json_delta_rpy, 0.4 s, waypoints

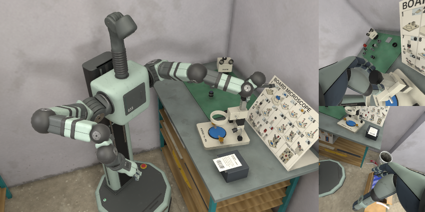R 379 -307 253, -48 5 -88, 71 60 -35, 81, tips 13 -10 103, 18 89 104, 3 90 105, -11 90 102. L 503 404 254, -1 0 -100, 81 -59 -1, 40, tips 12 -13 105, 20 -66 105, 5 -65 105, -8 -34 55. Base. Camera 1007 -756 1209, -53 56 -64, 75 67 -4

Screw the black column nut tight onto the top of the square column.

{"right": {"position": {"x": -0.1, "y": 0.2, "z": 0.2}, "thumb": {"thumb_x": 0.0, "thumb_y": 0.1, "thumb_z": 0.0}}, "left": {"position": {"x": -1.5, "y": 0.4, "z": 0.8}, "rotation": {"roll": -0.1, "pitch": 0.4, "yaw": 8.0}, "thumb": {"thumb_x": -0.1, "thumb_y": -0.2, "thumb_z": 0.0}, "index": {"index_x": 0.0, "index_y": 0.4, "index_z": 0.0}, "middle": {"middle_x": -0.5, "middle_y": 0.3, "middle_z": 0.0}, "ring": {"ring_x": 0.0, "ring_y": 0.2, "ring_z": -0.4}}, "base": {"forward": 0.3, "left": -0.2, "turn_left": 0.0}}
